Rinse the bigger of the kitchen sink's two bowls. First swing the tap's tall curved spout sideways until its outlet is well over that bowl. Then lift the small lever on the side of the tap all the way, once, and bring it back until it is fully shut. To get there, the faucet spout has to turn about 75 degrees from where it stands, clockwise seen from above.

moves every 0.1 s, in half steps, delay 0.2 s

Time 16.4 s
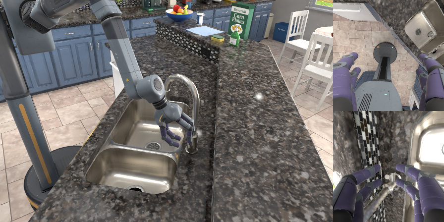C534 R525663440551585490416552517038t522472676i522528676m478529676r478471676e434529499 L401569606500600500554500416151t522588676i522412676m478412676r478588676e341521693

R500502500t500501500i500499500m500499500r500501500
R511516500t500502499i500497499m500497499r500503499
R518528497t500506499i500491498m500492498r500508498
R520530496t500505500i500495500m500495500r500505500
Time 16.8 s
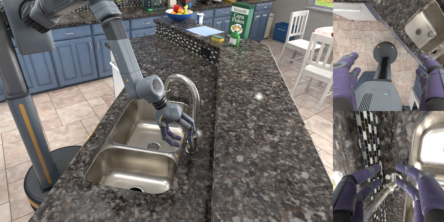C534 R525662441552585489417553517038t522472676i522528676m478529676r478472676e434529498 L401569607500600500554500416151t522588676i522412676m478412676r478588676e341521693

R516524498t500508501i500493501m500493501r500507501e504526483
R510516498t500510501i500490501m500491501r500510501
R504508498t500511500i500490500m500489500r500511500
R503504501t500504498i500494498m500495498r500505498
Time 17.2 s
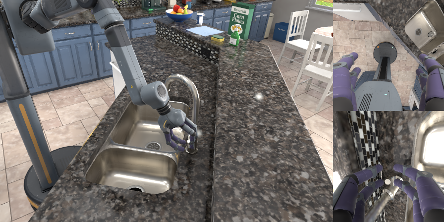C534 R530669440552585489417553517025t522478676i522522676m478523676r478477676e436536496 L401569607500600500554500416151t522588676i522412676m478412676r478588676e341521693

Rt500505497i500491496m500491496r500510495
R496502502500500496500t500507496i500487494m500487494r500515493e497498499
R488504503499500492500t500508496m500486494r500516493
R479508507497500488500t500505498m500487495
